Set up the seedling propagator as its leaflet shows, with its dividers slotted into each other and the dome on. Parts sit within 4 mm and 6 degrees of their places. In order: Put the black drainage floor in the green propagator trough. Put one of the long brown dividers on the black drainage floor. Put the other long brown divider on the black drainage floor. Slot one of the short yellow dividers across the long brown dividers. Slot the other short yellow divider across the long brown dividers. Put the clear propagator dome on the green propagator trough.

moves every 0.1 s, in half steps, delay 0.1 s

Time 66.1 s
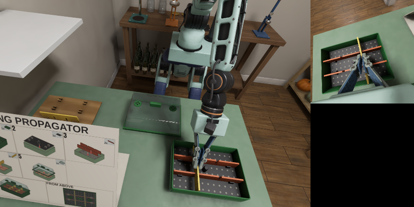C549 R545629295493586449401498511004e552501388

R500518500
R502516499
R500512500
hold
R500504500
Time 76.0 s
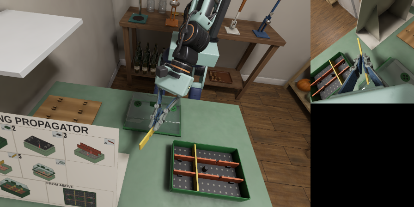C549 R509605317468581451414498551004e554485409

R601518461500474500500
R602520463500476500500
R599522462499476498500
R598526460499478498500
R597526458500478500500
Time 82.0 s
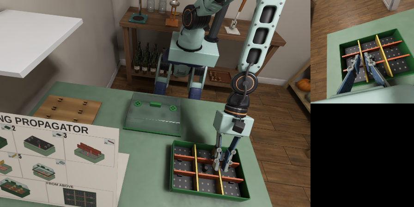C549 R564628294491581443401497512018e581503390

R460466546506500498503
R448472561510500498500
R439476571512500498518
R434480575512500498500
R435482576512498498534
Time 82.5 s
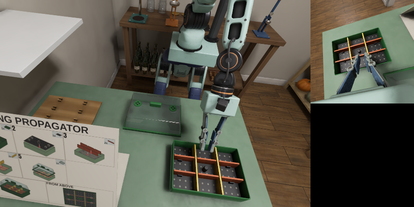C549 R551619309492586449401498512019e560491400

R433482577512500498500
R431480578512500498533
R435482576512500498500
R433482575512500498516
R433482577512500498500
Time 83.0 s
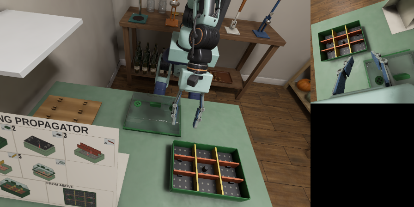C549 R533613330494590457401499512069e538484417

R434482575514500497500
R435484576514500497500
R437484571512500498500
R444484566512500498500
R451486557510502498500
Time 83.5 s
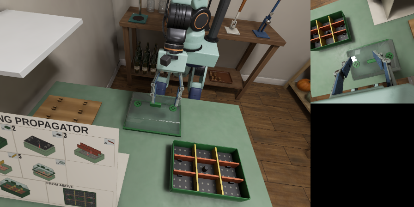C549 R517608348496594466401500511078e529481435

R462490545508502499500
R475494531
R485496517504500499500
R491496510
hold
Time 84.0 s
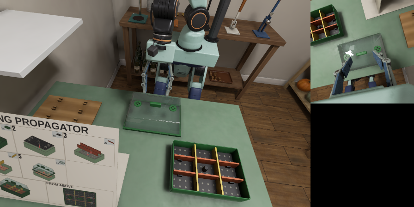C549 R508605359497596472401501512078e530480442

hold
hold
hold
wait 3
R503516497501500502500
R503532492
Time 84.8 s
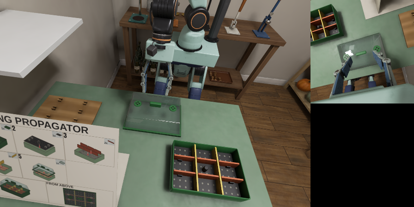C549 R508605359497596472401500512078e530480442

R506542489
R505544490502498499500
R503540490
R499532492
R500526496
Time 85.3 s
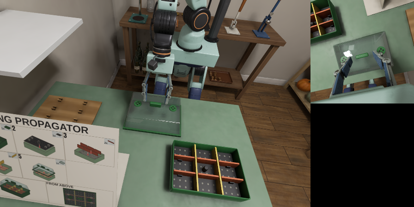C549 R509617356497596474401500511078e523484434

R499520498
hold
R500502500
hold
hold
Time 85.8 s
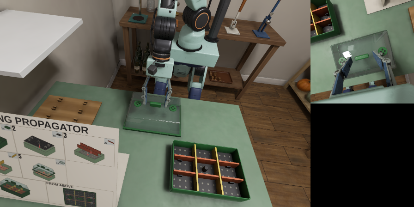C549 R509620356497596474401500511078e521485431

R500500500500500500460
R500500500500500500460
R500500500500500500460
R500500500500500500460
R500500500500500500460
R500500500500500500490
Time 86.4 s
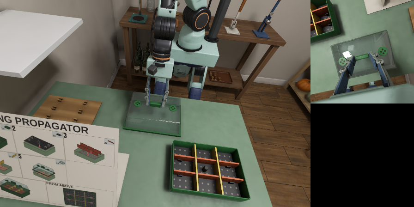C549 R509620356497596474401500511052e521485431

R500500500500500500490
R500500500500500500490
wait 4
R501488497e503496507
R507474495e509492513
R517458487e522488517
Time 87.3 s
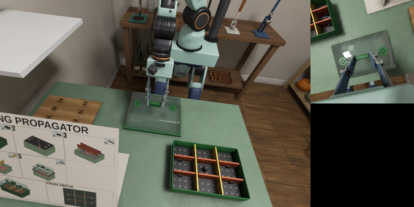C549 R509620356497596474401500511049e521485432

R528444478e532484518
R540434465e537484513
R549428453e538486505
R555434447e533490496
R554440441e520496486
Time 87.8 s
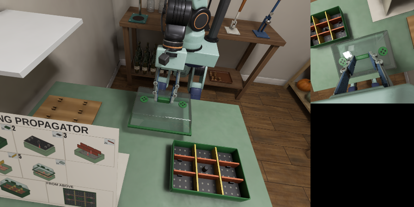C549 R518604348497596474401500511049e530481435

R556450434497500499500e505504474
R556460427
R555476421
R554490417
R554504411
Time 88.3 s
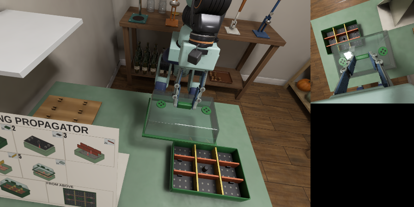C549 R532592330496596474401499511049e531483426

R552514412
R548522417496500500500
R547526422
R543526428
R539524434
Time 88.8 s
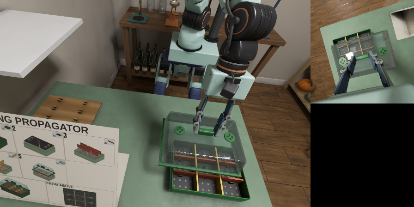C549 R546596307496596473401499512049e530493404

R529516452
R522508468e502522471
R511502483
R505502490
hold
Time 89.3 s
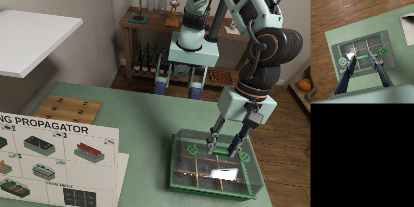C549 R554601295496596473401499512049e532501392

hold
hold
hold
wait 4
R508500503499500503500
R514502508496500506500
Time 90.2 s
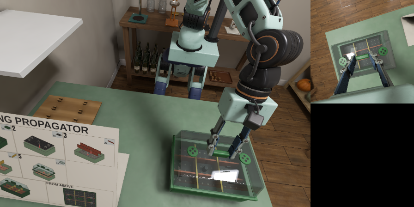C549 R554601294496596472401499512049e532501392

R514504508496500506500
R508504503
R503508501
R500510500
R497510499
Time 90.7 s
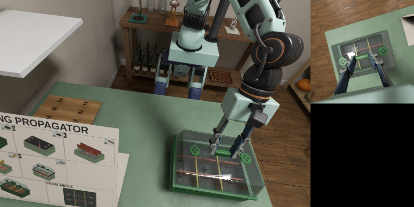C549 R556603296493595471401496512049e534500393

R497510497
R497508497
R497506497
R494506496502500499500
R494508496503500497500
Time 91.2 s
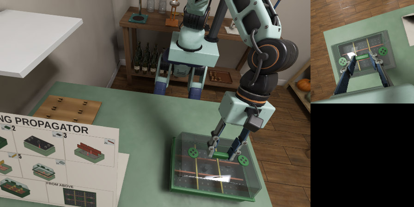C549 R556606295493595471401497511049e534501391

R497510497505500496500
R499508498503500497500
R502504499
R501502502
R501502502
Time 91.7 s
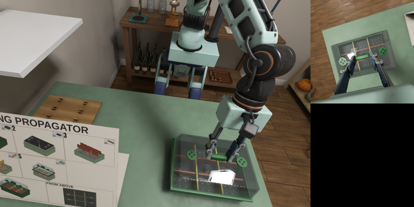C549 R555608294496596474401499511049e532504389

hold
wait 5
R500502500500500500517
hold
hold
hold
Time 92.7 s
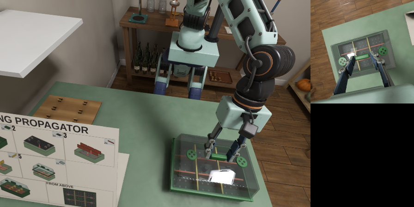C549 R555608294496596474401499511062e532504389

R500494500
R501482502
R501468504500500500506
R500456506
R502442510500500500510
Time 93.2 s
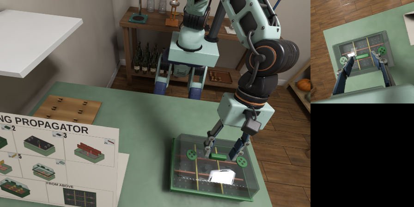C549 R555604295496596474401499511067e533502391

R503430514
R504422516500500500506
R504416516e502476533
R502420516502500499504
R501434513
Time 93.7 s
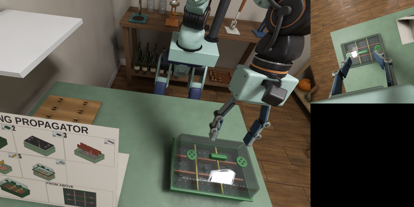C549 R556585298496596473401499511083e534495399

R504456509
R501482504
hold
hold
R500502500
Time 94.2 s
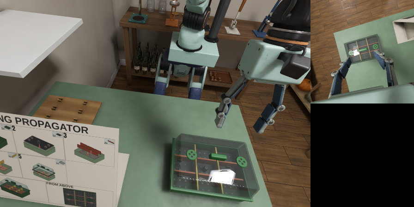C549 R556575300496596474401499511086e535493402

hold
hold
R498500501
hold
hold
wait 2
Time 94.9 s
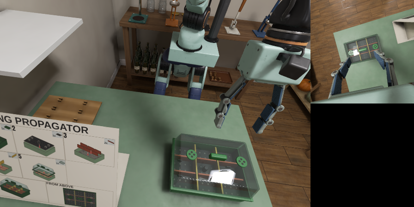C549 R556575300496597474401499511086e535493402

hold
hold
hold
hold
hold
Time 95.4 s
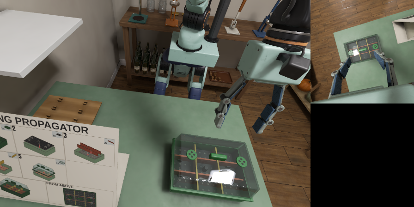C549 R556575300496597474401499511086e535493402

done
